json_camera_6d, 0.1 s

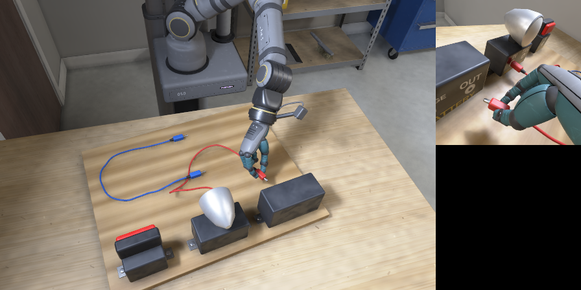R 96 61 797, 26 83 50, -79 48 -39, 2, tips 13 29 104, 14 51 105, 6 37 55. Base. Camera 718, 2 -64 -77
{"arm": {"position": [0.096, 0.061, 0.797], "rotation": [0.564, 0.292, -0.773, -0.785, 0.480, -0.392], "gripper": 0.002, "thumb": [0.013, 0.029, 0.104], "index": [0.014, 0.051, 0.105], "middle": [0.006, 0.037, 0.055]}, "base": [0.000, 0.000, 0.000]}

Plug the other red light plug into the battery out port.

{"arm": {"position": [0.100, 0.071, 0.797], "rotation": [0.416, 0.350, -0.840, -0.890, 0.344, -0.297], "gripper": 0.000, "thumb": [0.014, 0.033, 0.103], "index": [0.014, 0.047, 0.104], "middle": [0.006, 0.037, 0.055]}, "base": [0.000, 0.000, 0.000]}
